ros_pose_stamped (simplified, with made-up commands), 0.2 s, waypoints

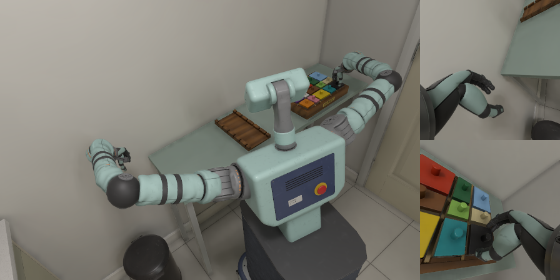R 541 -644 77, 0 -1 -100, 93 -36 0, 49, tips 12 9 104, 20 70 105, 6 71 105. L 458 511 143, 0 0 -100, -92 39 0, 35, tips 13 -15 104, 20 -63 105, 5 -64 105. Base. Camera -456 405 978, 70 -21 -68, -39 -91 -13
right_pose: {position: {x: 0.5405, y: -0.6441, z: 0.0771}, orientation: {x: 0.826, y: 0.564, z: -0.002, w: 0.003}}
right_gripper: {position: 0.0491}
right_thumb: {thumb_x: 0.0123, thumb_y: 0.0087, thumb_z: 0.1039}
right_index: {index_x: 0.0199, index_y: 0.0702, index_z: 0.1049}
right_middle: {middle_x: 0.0058, middle_y: 0.0706, middle_z: 0.1049}
left_pose: {position: {x: 0.4575, y: 0.5111, z: 0.1431}, orientation: {x: 0.551, y: -0.835, z: 0.001, w: 0.002}}
left_gripper: {position: 0.0354}
left_thumb: {thumb_x: 0.0127, thumb_y: -0.0154, thumb_z: 0.1044}
left_index: {index_x: 0.0199, index_y: -0.0632, index_z: 0.1051}
left_middle: {middle_x: 0.0054, middle_y: -0.0636, middle_z: 0.1050}
base: {forward: 0.0000, left: 0.0000, turn_left: 0.000}

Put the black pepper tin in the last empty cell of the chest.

right_pose: {position: {x: 0.5406, y: -0.6441, z: 0.0784}, orientation: {x: 0.826, y: 0.564, z: -0.002, w: 0.003}}
right_gripper: {position: 0.0493}
right_thumb: {thumb_x: 0.0125, thumb_y: 0.0094, thumb_z: 0.1039}
right_index: {index_x: 0.0199, index_y: 0.0705, index_z: 0.1050}
right_middle: {middle_x: 0.0058, middle_y: 0.0705, middle_z: 0.1049}
left_pose: {position: {x: 0.4574, y: 0.5111, z: 0.1432}, orientation: {x: 0.551, y: -0.835, z: 0.000, w: 0.001}}
left_gripper: {position: 0.0362}
left_thumb: {thumb_x: 0.0128, thumb_y: -0.0152, thumb_z: 0.1049}
left_index: {index_x: 0.0198, index_y: -0.0628, index_z: 0.1051}
left_middle: {middle_x: 0.0055, middle_y: -0.0636, middle_z: 0.1051}
base: {forward: -0.0001, left: -0.0002, turn_left: 0.000}
